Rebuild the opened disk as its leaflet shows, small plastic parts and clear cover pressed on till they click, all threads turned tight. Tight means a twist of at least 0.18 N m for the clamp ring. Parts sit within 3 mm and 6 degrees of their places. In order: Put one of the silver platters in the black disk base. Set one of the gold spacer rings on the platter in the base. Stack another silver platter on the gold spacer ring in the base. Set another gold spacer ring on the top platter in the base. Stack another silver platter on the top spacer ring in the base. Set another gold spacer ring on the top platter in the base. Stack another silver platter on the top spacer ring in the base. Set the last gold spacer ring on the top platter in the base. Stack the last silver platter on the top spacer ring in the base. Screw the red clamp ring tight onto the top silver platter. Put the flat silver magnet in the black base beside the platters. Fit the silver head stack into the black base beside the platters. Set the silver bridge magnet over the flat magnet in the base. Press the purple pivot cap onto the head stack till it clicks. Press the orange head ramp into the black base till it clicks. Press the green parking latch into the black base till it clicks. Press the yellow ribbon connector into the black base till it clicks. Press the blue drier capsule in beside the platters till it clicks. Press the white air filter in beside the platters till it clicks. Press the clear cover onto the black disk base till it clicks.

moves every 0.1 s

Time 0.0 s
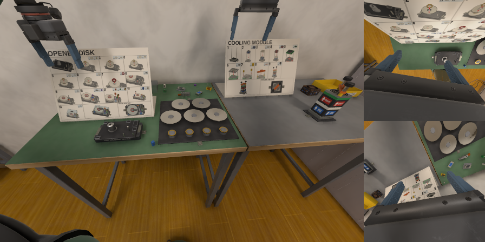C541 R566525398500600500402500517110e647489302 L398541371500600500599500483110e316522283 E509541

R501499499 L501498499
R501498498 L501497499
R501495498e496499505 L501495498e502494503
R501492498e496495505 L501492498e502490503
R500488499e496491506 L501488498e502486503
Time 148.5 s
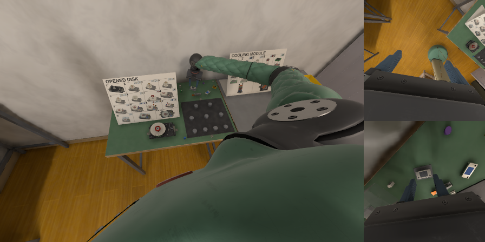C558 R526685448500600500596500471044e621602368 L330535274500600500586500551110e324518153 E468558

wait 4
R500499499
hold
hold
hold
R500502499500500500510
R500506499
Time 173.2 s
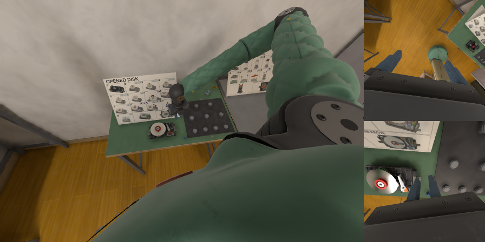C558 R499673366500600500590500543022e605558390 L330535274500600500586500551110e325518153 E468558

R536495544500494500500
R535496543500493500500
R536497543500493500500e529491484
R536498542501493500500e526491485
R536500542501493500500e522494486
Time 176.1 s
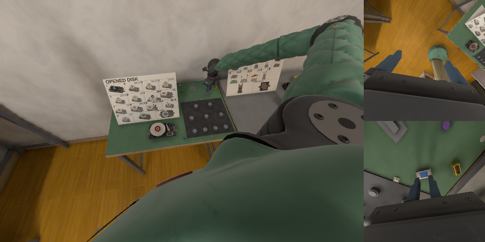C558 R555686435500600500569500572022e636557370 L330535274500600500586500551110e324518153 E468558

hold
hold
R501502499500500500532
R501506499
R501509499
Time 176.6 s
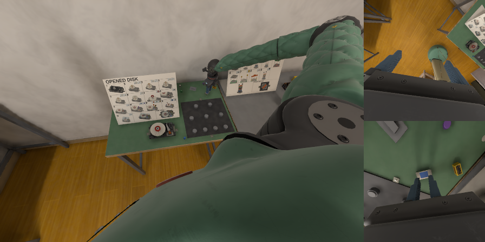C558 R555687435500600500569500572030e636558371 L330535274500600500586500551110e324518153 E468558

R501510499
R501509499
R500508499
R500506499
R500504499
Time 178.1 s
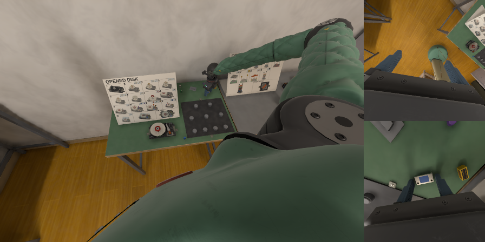C558 R555693434500600500569500572045e633560372 L330535274500600500586500551110e324518153 E468558

hold
R501499499500500500490
R501496499500500500490
R501492499500500500490
R499484498
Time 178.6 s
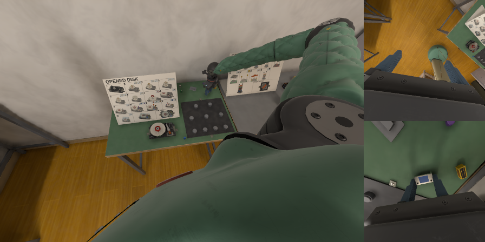C558 R555691434500600500569500572041e634560372 L330535274500600500586500551110e324518153 E468558

R497474496500501500500e504491498
R493467489500503500500e505489497
R487464481500505500500
R479468471500506500500
R474480463500506500500
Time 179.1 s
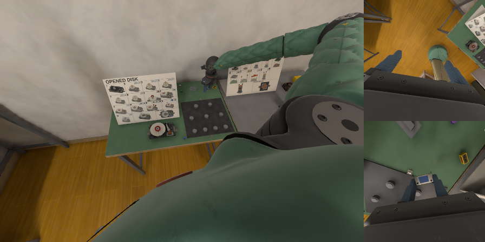C558 R548676425500600500574500567041e639555368 L330535274500600500586500551110e324518153 E468558

R469488458500507500500
R467494456499509500500e488501510
R468497456499509500500e485502512
R468498456500509500500e484502513
R469499455500510500500e481505514
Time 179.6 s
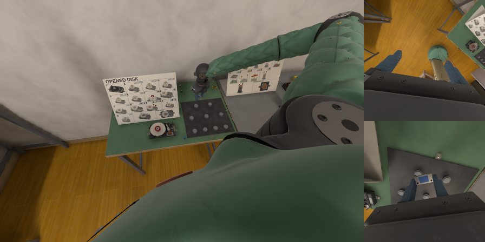C558 R530674403500600500584500554041e636555370 L330535274500600500586500551110e324517153 E468558

R468499455500510500500e479505516
R468499455500510500500e477506517
R468499456500510501500e474506518
R468499456499510501500
R468499456499510500500
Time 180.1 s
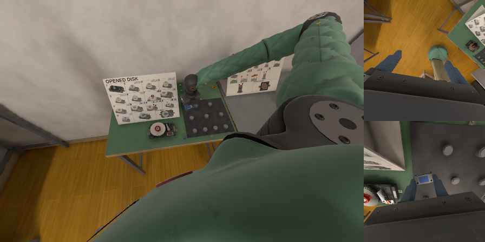C558 R513674380500600500592500538041e626558378 L330535274500600500586500551110e324517153 E468558

R468499455500510500500
R468499455500510500500e462512520
R469499455500509500500e460512520
R469499456500508500500e457514519
R471500459500507500500e458515517
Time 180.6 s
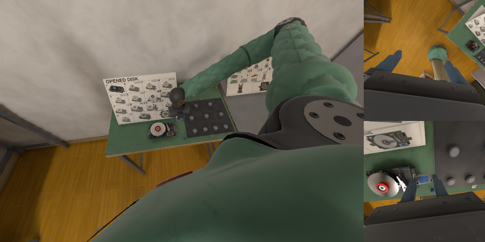C558 R496674358501600500597499522041e608565388 L330535274500600500586500551110e325518153 E468558

R472500461499506501500e458516514
R475502464500506501500e461517512
R481504470500504500500e466517509
R486506478500503500500e472515506
R491508486e480512504
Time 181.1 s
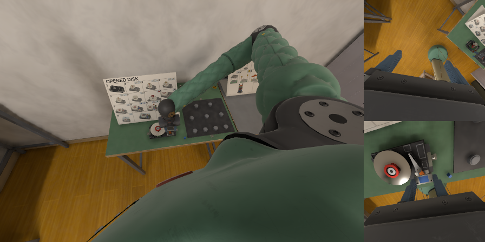C558 R485676342501600500599499514041e590573394 L330535274500600500586500551110e325518153 E468558

R495508492e487509502
R499507496e492506501
R501503499e496502501
hold
hold
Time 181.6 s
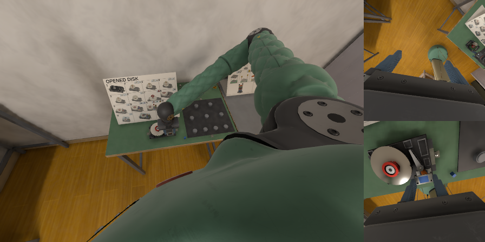C558 R484679341500600500599500514041e587576394 L330535274500600500586500551110e325517153 E468558

hold
hold
hold
hold
R503500500
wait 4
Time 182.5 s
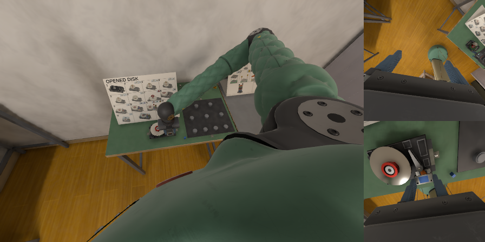C558 R484679341500600500599500514041e587576394 L330535274500600500586500551110e325517153 E468558

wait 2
R501501500
R501503500500501501500
R501506499
R502508499
R501508500
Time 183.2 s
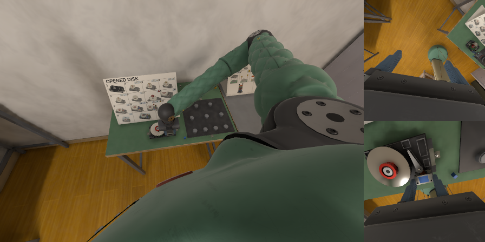C558 R484682341500600500599500513041e587577393 L330535274500600500586500551110e325517153 E468558

R501507500500500500500
R501505500
R501504499
hold
hold
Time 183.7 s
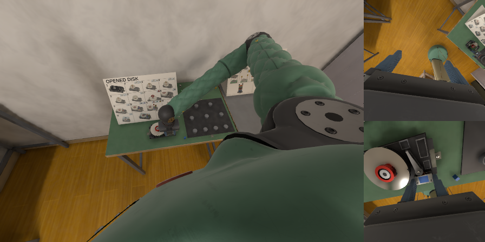C558 R484685341500600500599500513041e587579393 L330535274500600500586500551110e325517153 E468558

hold
R502500500500500500510
R502500500500500500506
hold
R501499499
R501498499
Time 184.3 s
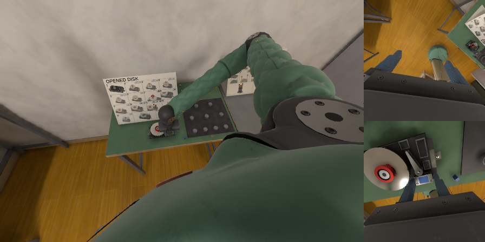C558 R484685341500600500599500513047e587579393 L330535274500600500586500551110e325517153 E468558

R501497499
R501495500
R502490500e499493502
R503484501500499500500e499487503
R507478508500496500500
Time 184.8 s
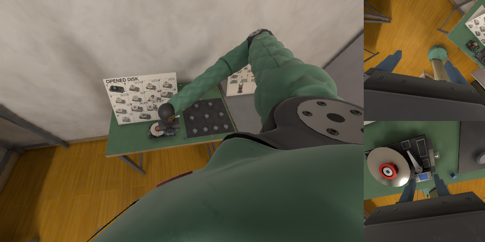C558 R484680342500600500599500515047e587577394 L330535274500600500586500551110e325518153 E468558

R513475517500491500500
R522476529500482500500
R528479537500474500500e536466493
R531483543500468500500e538467490
R532485545500464500500e536472487
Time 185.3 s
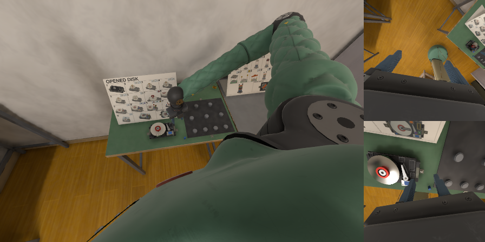C558 R497670359500600500584500554047e605562390 L330535274500600500586500551110e325518153 E468558

R533489545500463500500e535477485
R534491546500462500500e533480484
R533494547500462500500e530482485
R533497547500461500500
R532499547500462500500
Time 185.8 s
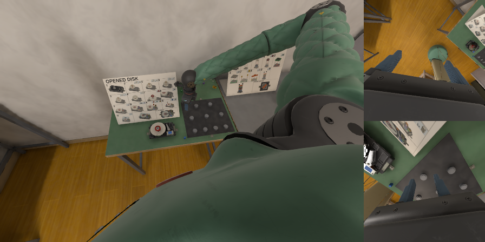C558 R513666383500600499531501595047e623551380 L330535274500600500586500551110e325518153 E468558

R532502547501462500500e521502486 Le499494506
R531503548501462500500e517505488
R530504549500461500500e509503493
R527504550500462500500e503498498
R525505551501462500500e497498502
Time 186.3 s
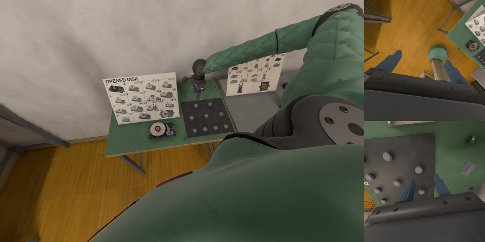C558 R529669409500600499464501593047e632551374 L330535274500600500586500551110e324518153 E468558

R523504552501462500500e497503502
R521504550501462500500e495509503
R521505552501461500500
R520505551501462500500
R519507551500463500500
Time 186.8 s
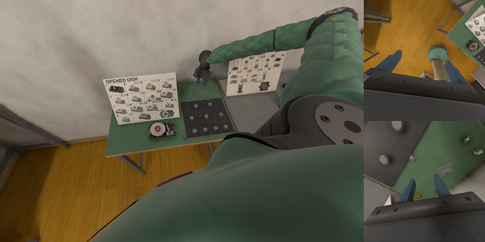C558 R540673436500600500413500549047e631553374 L330535274500600500586500551110e324518153 E468558

R518508550500463500500
R516510548501464500500e476505516
R515513543501467500500e476506515
R513515535501473500500e475508515
R510517526501481500500e476512514
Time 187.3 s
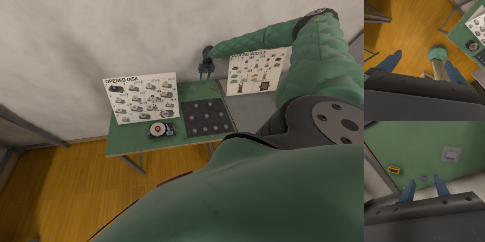C558 R548680459500600499400499495047e623556380 L330535274500600500586500551110e324518153 E468558

R506516517501489500500
R505515510501494499500
R502510505
R501505501
R501502499
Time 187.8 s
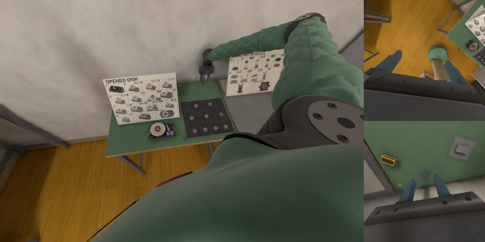C558 R550686463500600500401500487047e618560383 L330535274500600500586500551110e324518152 E468558

hold
hold
R500498499
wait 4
R499497498
hold
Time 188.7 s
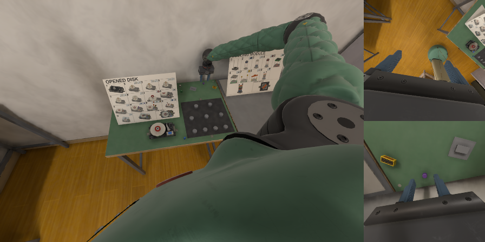C558 R549686463500600500401500487047e618560383 L330535274500600500586500551110e324518153 E468558

hold
hold
R500502499500500501479
R500506499
R501509499
R500509499
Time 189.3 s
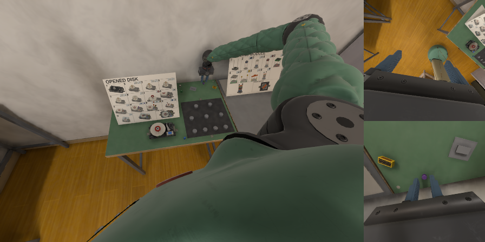C558 R549689463500600500401500487026e617561383 L330535274500600500586500551110e324518153 E468558

R500509499
R500508499
R501505499
R500503499
hold
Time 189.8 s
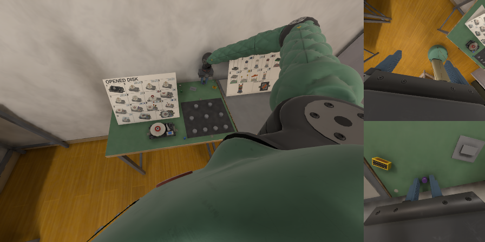C558 R549693463500600500401500487026e615563384 L330535274500600500586500551110e324518153 E468558

R500500499
hold
hold
R501498499500500500474
hold
hold
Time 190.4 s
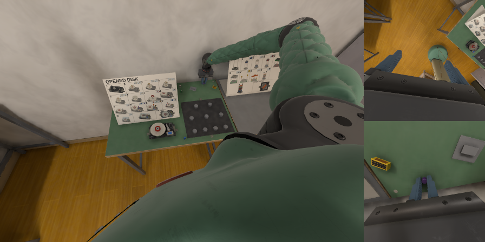C558 R549694463500600500401500487013e615564384 L330535274500600500586500551110e324518153 E468558

hold
R500498499
R500494499
R500488498
R499478495
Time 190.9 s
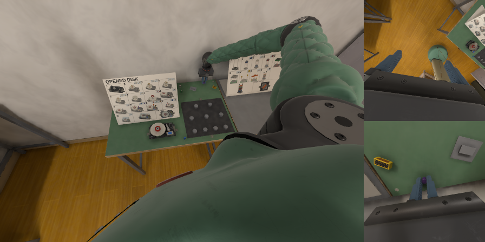C558 R549691463500600500401500487013e616563383 L330535274500600500586500551110e324518152 E468558

R496469490
R492465481500502500500
R487467470500503500500e511485495
R482474460500504500500e510487495
R479482453499505500500e507492496
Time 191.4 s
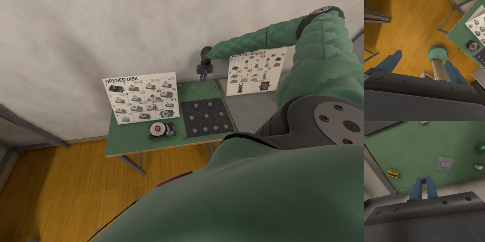C558 R542675449500600501400500491013e625554379 L330534274500600500586500551110e324518153 E468558

R478491449499505500500e503497498
R477496448499506500500
R478499449500506500500
R477499448500507500500
R477498449499507500500
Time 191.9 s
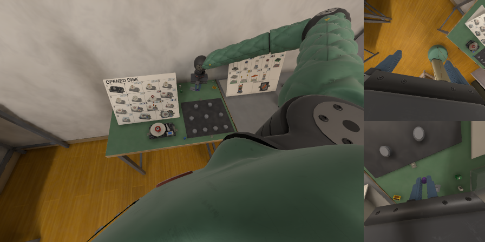C558 R530675423500600500400500503013e629555376 L330536274500600500586500551110e324518153 E468558

R477498448499507500500e491502506
R477498448500507500500e490500507
R476498449500507500500e488503508
R475497450499508501500e486504509
R475499450499508501500e480504512
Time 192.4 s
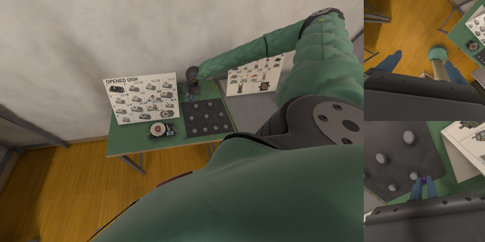C558 R517674397500600500401500517013e626555379 L330535274500600500586500551110e324518153 E468558

R473499450500507500500e477506514
R472498452500507500500e473509515
R470499453500507500500e468510517
R469499454500507500500e466510518
R469499455499506500500e461511518
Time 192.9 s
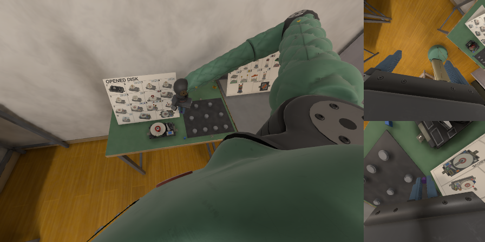C558 R501674372500600500404500529013e613559386 L330535274500600500586500551110e325518153 E468558

R469500456499505501500e459512517
R470501458500505501500
R472502462500505500500
R476503467500504500500
R481504473
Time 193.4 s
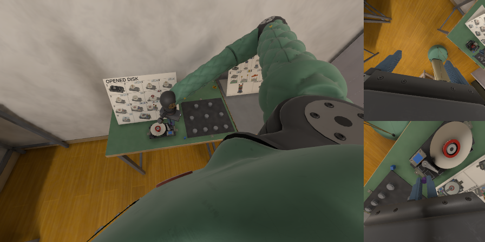C558 R485675353500600500407500537013e594566394 L330535274500600500586500551110e325518153 E468558

R486506479500501501500
R491506486500501501500
R496506492
R499504497
R501502499
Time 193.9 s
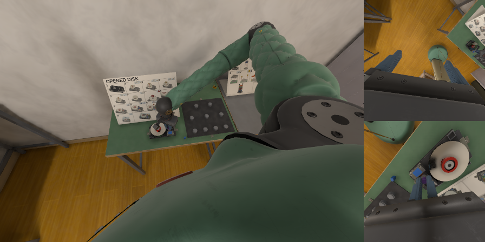C558 R481678348500600500407500538013e586571395 L331535274500600500586500551110e325518153 E468558

hold
hold
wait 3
R502500500
Re494496502
hold
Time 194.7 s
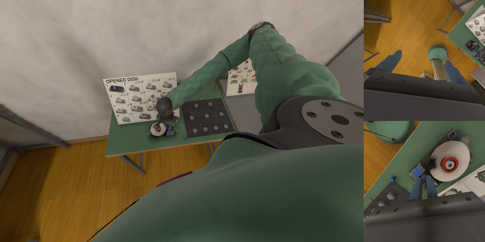C558 R482678348500600500407500538013e586570395 L330535274500600500586500551110e325518153 E468558

hold
hold
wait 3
R501500499
R501501499
R501503499
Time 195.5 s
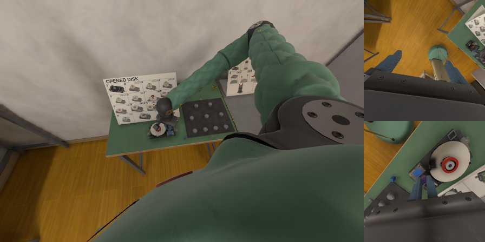C558 R481679348500600500407500538013e585570395 L330535274500600500586500551110e325518153 E468558

R502503500
R502503500
R502502500
R501503499
R501505499
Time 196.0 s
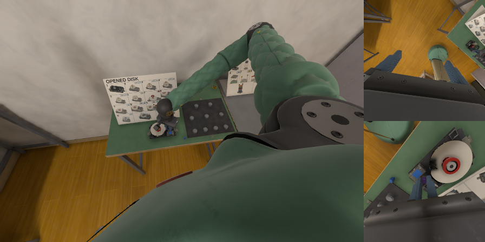C558 R482681348500600500407500537013e585571395 L330535274500600500586500551110e325518153 E468558

R501507500
R501510500
R502513500
R502514500
R502514500499501500500
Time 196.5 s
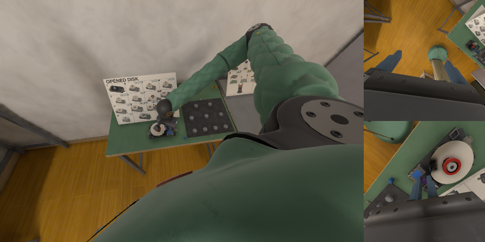C558 R481682349500600501407499537013e584572396 L330535275500600500586500551110e325518155 E468558

hold
hold
R502508500
R502504500
R502501500500500500500
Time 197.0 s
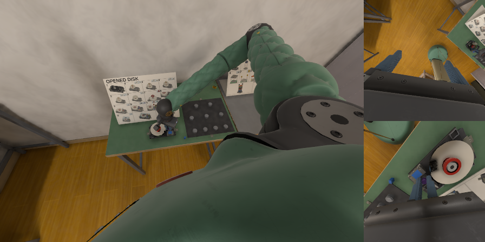C558 R481682348500600500407500538013e585572396 L330535275500600500586500551110e325517154 E468558

R501499500
hold
R501498500
hold
hold
hold
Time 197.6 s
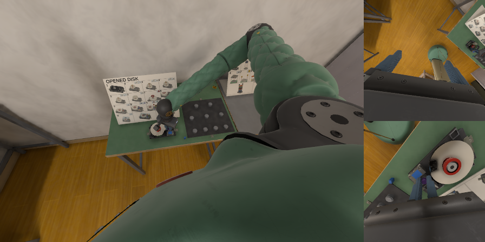C558 R482682348500600500407500538013e585572395 L330535274500600500586500551110e325518153 E468558

R501498500500500500510
R501498500500500500507
hold
R502499499
R502499499
R502498499
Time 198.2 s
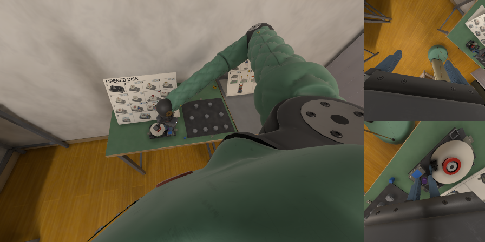C558 R482681348500600500407500538020e585572395 L330535274500600500586500551110e325518153 E468558

R501497500
R501494500
R501491499
R501489499
R502490499
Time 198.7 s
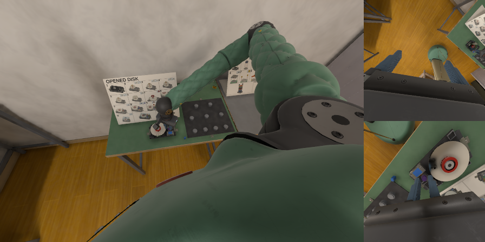C558 R482678348500600500407500538020e586570395 L330535274500600500586500551110e325518153 E468558

R502492500
R501494500
hold
hold
hold
Re493494503
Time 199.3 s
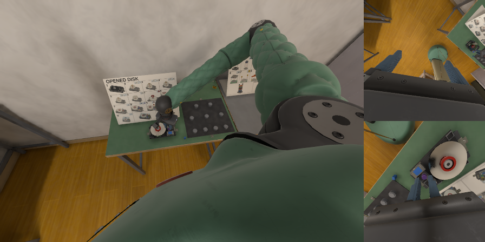C558 R482676348500600500407500538020e586569395 L330535274500600500586500551110e325518153 E468558

Re488487505
Re483482506
Re482481506
Re486484505
hold
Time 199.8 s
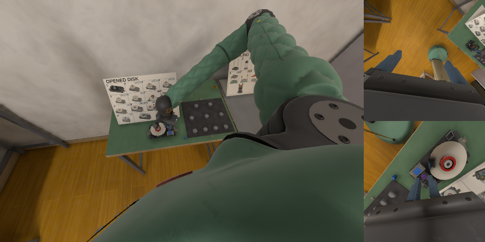C558 R482676348500600500407500538020e581561398 L330535274500600500586500551110e325518153 E468558

hold
R502499499
hold
hold
R501494500500500500505
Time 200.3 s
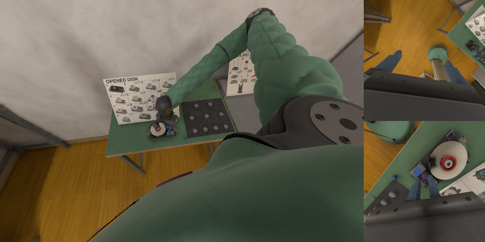C558 R482676348500600500407500538020e580561398 L330535274500600500586500551110e325518153 E468558

R500488501
R499478504
R498470507501500500500
R496461514
R493456520e504471500
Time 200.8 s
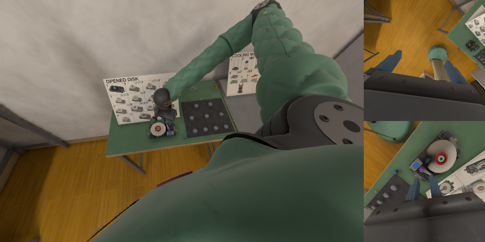C558 R480664351500600500407500538025e584554398 L330535274500600500586500551110e325518153 E468558

R489455526500503500500e504470499 Le499495506
R487457530500507500500e502475499
R485458535500511500500e502478499
R485461537500514500500e499482499
R484463539500517501500e496483499
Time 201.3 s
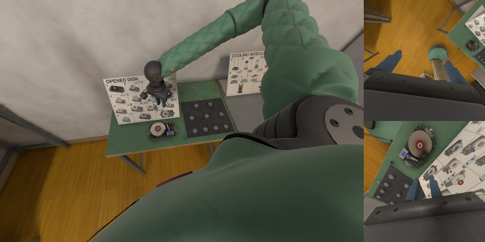C558 R473642368500600500414500551025e587540396 L330535274500600500586500551110e325518153 E468558

R485467539500518501500
R485468541500517500500
R485470543500517500500
R484472545501517500500e486488502
R484476546501518500500e484490503
